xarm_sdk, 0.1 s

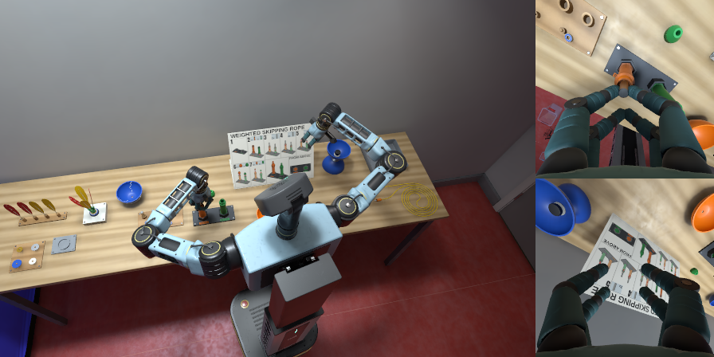R 492 -346 322, 24 10 -97, -39 92 0, 42, tips 19 -29 131, 19 29 131, -19 29 131, -19 -29 131. L 448 194 153, -2 3 -100, 31 -95 -3, 7, tips 19 10 130, 19 -13 130, -19 -5 130, -19 5 130. Base. Camera -336 275 1541, 49 -25 -84, -39 -92 4
right.set_servo_cartesian([492.1, -345.5, 321.8, -179.7, 15.1, -156.9])
right.set_gripper_position(319)
right.move_thumb(18.9, -28.9, 131.2)
right.move_index(18.6, 29.2, 130.9)
right.move_middle(-18.6, 28.9, 130.7)
right.move_ring(-18.6, -29.3, 130.6)
left.set_servo_cartesian([448.3, 194.3, 153.4, -178.0, 0.6, 18.1])
left.set_gripper_position(52)
left.move_thumb(18.6, 10.1, 129.8)
left.move_index(18.6, -13.0, 130.4)
left.move_middle(-18.6, -4.9, 129.7)
left.move_ring(-18.6, 5.1, 129.9)
base.move(0.0, 0.0, 0.0)

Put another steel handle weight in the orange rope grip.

right.set_servo_cartesian([492.0, -345.5, 321.8, -179.7, 15.1, -156.9])
right.set_gripper_position(317)
right.move_index(18.6, 29.0, 130.8)
right.move_middle(-18.6, 28.7, 130.7)
left.set_servo_cartesian([448.4, 193.7, 151.9, -178.0, 0.5, 18.1])
left.set_gripper_position(0)
left.move_thumb(18.6, -6.5, 121.5)
left.move_index(18.6, 13.7, 115.9)
left.move_middle(-18.6, 18.7, 114.3)
left.move_ring(-18.6, -18.3, 114.4)
base.move(0.0, 0.1, 0.0)
